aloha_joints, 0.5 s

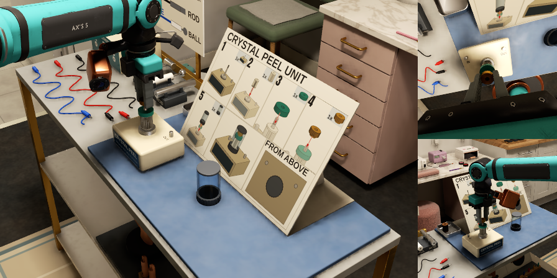R joints -3 -3 104 0 80 -158, 620 25 158, 0 -1 -100, -33 -94 1, 25. Camera -167 -750 820, 65 49 -58, 60 -80 0
[-0.047, -0.059, 1.808, -0.006, 1.390, -2.755, 0.23]

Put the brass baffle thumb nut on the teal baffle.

[-0.047, -0.059, 1.820, -0.006, 1.378, -2.755, 0.00]
